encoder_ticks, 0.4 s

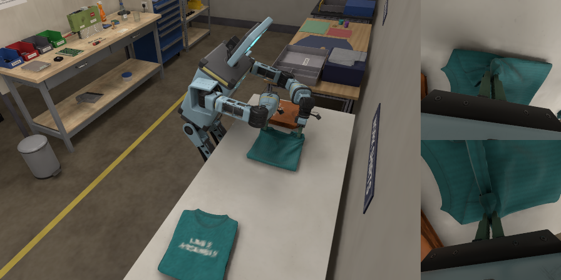R joints 117 14 -100 114 -92 94 97, 372 -52 878, 1 -24 -97, 5 -97 24, 7. L joints 104 5 -79 64 82 -81 -120, 582 -41 881, 0 -25 -97, 5 -97 25, 5. Torso joints 407. Base. Camera 757 -1505 2013, -37 68 -64, 89 45 -3
3375,2208,906,3342,1000,3121,3149,7,3233,2110,1152,2778,2986,1126,679,5,407,0,0,2048

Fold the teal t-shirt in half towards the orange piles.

3355,2139,869,3276,993,3148,3158,6,3183,2163,1173,2821,2987,1184,652,0,407,0,0,2048
